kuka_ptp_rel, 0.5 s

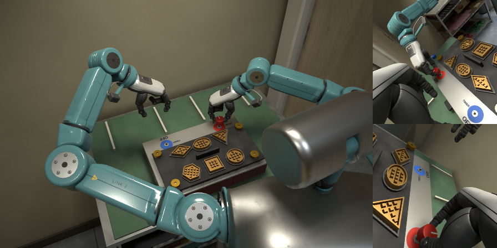R joints 103 0 -79 69 93 -64 -12, 534 141 939, -1 0 -100, 17 98 0, 12, tips 16 28 124, 15 64 125, 6 45 63. L joints 127 72 -90 91 127 -89 -50, 478 351 1045, 0 0 -100, -25 97 0, 34, tips 15 -13 124, 15 -81 126, 6 -44 74. Torso joints 188. Base. Camera -178 259 1683, 68 0 -73, -4 -100 -3

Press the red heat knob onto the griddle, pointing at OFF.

R: PTP_REL {A1 -0.94, A2 0.14, A3 0.09, A4 0.18, A5 0.09, A6 0.19, A7 -1.98}
R: GRIP(0.0)
L: GRIP(33.6)
